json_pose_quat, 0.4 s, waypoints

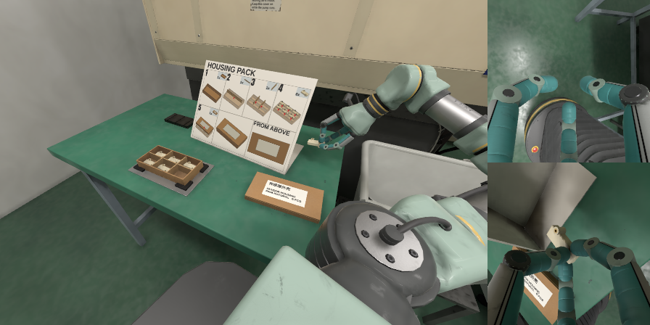R 222 -602 97, 53 18 -83, -80 -21 -56, 8, tips 0 -7 142, 14 3 145, -15 4 146. L 430 310 70, 47 -27 -84, 57 -63 52, 31, tips 0 23 146, 20 -12 147, -20 -12 146. Base. Head -48 41. Camera 78 -64 441, 50 -56 -66, -74 -67 0
{"right": {"position": [0.222, -0.602, 0.097], "rotation": [0.242, -0.762, 0.578, -0.164], "gripper": 0.008, "thumb": [0.000, -0.007, 0.142], "index": [0.014, 0.003, 0.145], "middle": [-0.015, 0.004, 0.146]}, "left": {"position": [0.430, 0.310, 0.070], "rotation": [0.224, 0.886, 0.368, 0.172], "gripper": 0.031, "thumb": [0.000, 0.023, 0.146], "index": [0.020, -0.012, 0.147], "middle": [-0.020, -0.012, 0.146]}, "base": [0.000, 0.000, 0.000], "head": [-0.837, 0.714]}

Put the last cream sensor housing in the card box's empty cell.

{"right": {"position": [0.220, -0.474, 0.106], "rotation": [0.279, -0.781, 0.544, -0.125], "gripper": 0.000, "thumb": [0.000, -0.003, 0.140], "index": [-0.002, -0.002, 0.137], "middle": [0.002, -0.002, 0.137]}, "left": {"position": [0.431, 0.310, 0.070], "rotation": [0.223, 0.886, 0.368, 0.172], "gripper": 0.030, "thumb": [0.000, 0.023, 0.147], "middle": [-0.020, -0.011, 0.146]}, "head": [-0.835, 0.715]}
